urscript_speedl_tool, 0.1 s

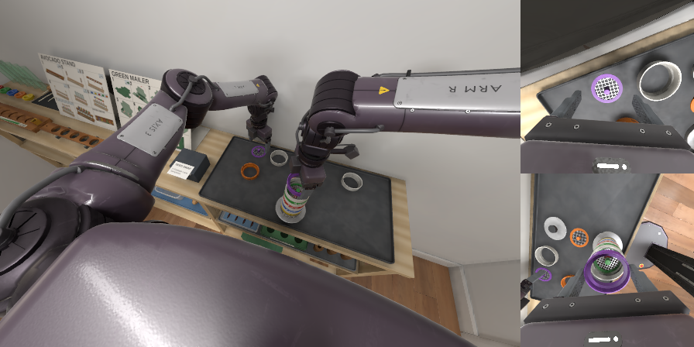R 121 450 254, 0 100 0, 8 0 -100, 80. L -6 612 549, 0 100 0, 70 0 -71, 95. Base. Camera 672, 0 85 53, 100 0 0

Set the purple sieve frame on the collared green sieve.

speedl(in_tool([-0.005, -0.002, 0.008, 0.00, 0.00, 0.00]), a=5) # right
rq_move(88) # right
speedl(in_tool([0.001, -0.002, 0.022, 0.00, 0.00, 0.00]), a=5) # left
rq_move(128) # left
set_base([0.000, 0.000, 0.00])
